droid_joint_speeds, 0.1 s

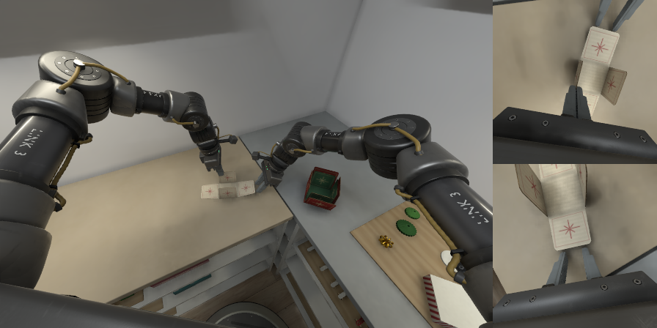R joints 87 1 -121 63 -38 26 -120, 586 27 815, -10 42 -90, 98 22 0, 28. L joints 101 22 -127 87 -48 14 -99, 590 181 872, 4 -17 -98, -97 -23 0, 0. Torso joints 729. Base. Camera 129 13 1425, 68 10 -73, 14 -99 0

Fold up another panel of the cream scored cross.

[0.00, -0.11, 0.01, -0.06, -0.03, 0.00, 0.06, 0.74, 0.00, 0.02, 0.00, 0.01, 0.01, 0.00, -0.01, 1.00, 0.000, 0.000, 0.000, 0.00]
